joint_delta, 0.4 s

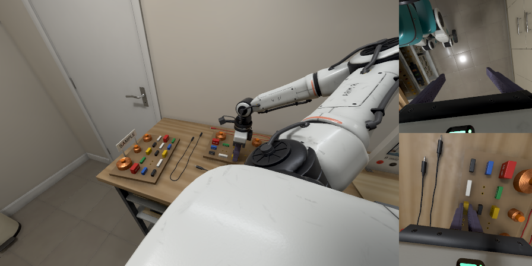R joints 50 130 -84 118 -78 57 -21, 153 -570 893, 0 0 -100, 13 -99 0, 14. L joints 144 77 -101 125 125 -115 55, 270 330 1143, 0 0 -100, 0 100 0, 128. Torso joints 370. Base. Head -64 35. Camera 109 -80 1356, 36 -74 -57, -90 -44 0

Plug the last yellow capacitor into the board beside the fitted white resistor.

R500501502500501502498510 L499501500501499501500500 B500500500 E500500
